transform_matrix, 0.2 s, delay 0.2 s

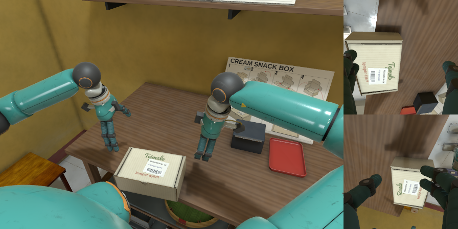R 452 -172 200, 19 22 -96, -98 -5 -20, 59, tips 0 -39 146, 12 38 147, -12 38 147. L 480 112 186, 22 -14 -97, 98 3 21, 126, tips 0 75 145, 12 -74 147, -12 -74 147. Base. Camera -38 -223 676, 77 22 -59, 25 -97 -4
right matrix: 0.097 -0.978 0.186 0.452 -0.974 -0.055 0.221 -0.172 -0.206 -0.202 -0.957 0.200; gripper: 0.059; thumb: 0.000 -0.039 0.146; index: 0.012 0.038 0.147; middle: -0.012 0.038 0.147
left matrix: -0.001 0.976 0.216 0.480 0.990 0.031 -0.138 0.112 -0.142 0.213 -0.967 0.186; gripper: 0.126; thumb: 0.000 0.075 0.145; index: 0.012 -0.074 0.147; middle: -0.012 -0.074 0.147
base: 0.000 0.000 0.000

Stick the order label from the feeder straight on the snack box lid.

right matrix: 0.097 -0.978 0.186 0.452 -0.974 -0.054 0.222 -0.172 -0.207 -0.202 -0.957 0.199; gripper: 0.060
left matrix: 0.021 0.973 0.229 0.491 0.997 -0.003 -0.079 0.022 -0.077 0.230 -0.970 0.150; middle: -0.012 -0.075 0.146
